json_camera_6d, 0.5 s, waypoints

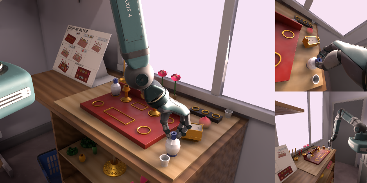R 110 130 724, -1 91 42, 98 -8 19, 13, tips 15 33 124, 24 62 125, 7 60 125. Base. Camera 509, 1 -91 -42
{"arm": {"position": [0.110, 0.130, 0.724], "rotation": [-0.202, -0.411, 0.889, 0.979, -0.079, 0.186], "gripper": 0.013, "thumb": [0.015, 0.033, 0.124], "index": [0.024, 0.062, 0.125], "middle": [0.007, 0.060, 0.125]}, "base": [0.000, 0.000, 0.000]}

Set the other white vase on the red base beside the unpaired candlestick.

{"arm": {"position": [0.111, 0.115, 0.717], "rotation": [-0.200, -0.409, 0.890, 0.980, -0.078, 0.185], "gripper": 0.000, "thumb": [0.016, 0.043, 0.122], "index": [0.023, 0.057, 0.124], "middle": [0.006, 0.055, 0.124]}, "base": [0.000, 0.000, 0.000]}
